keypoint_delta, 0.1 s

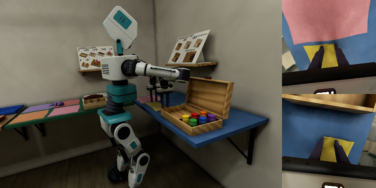R 178 413 1188, 0 100 0, -94 0 -33, 38. L 101 416 1405, 0 100 0, 94 0 33, 38. Base. Camera 1234, -2 23 97, 100 8 0

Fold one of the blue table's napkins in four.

R500502500 L501501500 B500500500
